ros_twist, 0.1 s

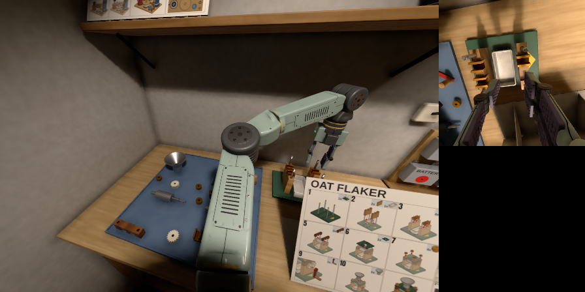R 696 -375 183, 0 0 -100, -40 -92 0, 40. Base. Camera 245 1 550, 83 1 -56, 1 -100 0

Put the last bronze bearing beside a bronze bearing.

twist: {linear: {x: -0.093, y: 0.203, z: 0.053}, angular: {x: -0.01, y: -0.03, z: -0.63}}
gripper: {position: 0.040}
cmd_vel: {linear: {x: 0.000, y: 0.000}, angular: {z: 0.00}}
